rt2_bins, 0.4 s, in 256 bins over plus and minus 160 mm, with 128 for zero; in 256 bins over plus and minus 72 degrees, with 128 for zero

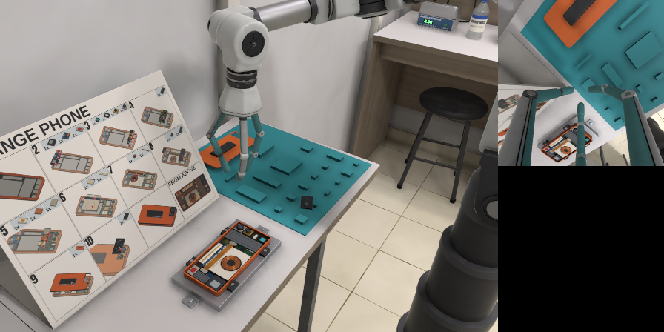R 492 15 68, 0 5 -100, -97 -25 -1, 34, tips 0 -23 199, 20 11 199, -20 11 199. Base. Camera 50 680 626, 43 -70 -56, -84 -54 3

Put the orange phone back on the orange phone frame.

0 164 92 127 128 125 184 206 128 128 128 128 128 128 128 128 128 128 128 128
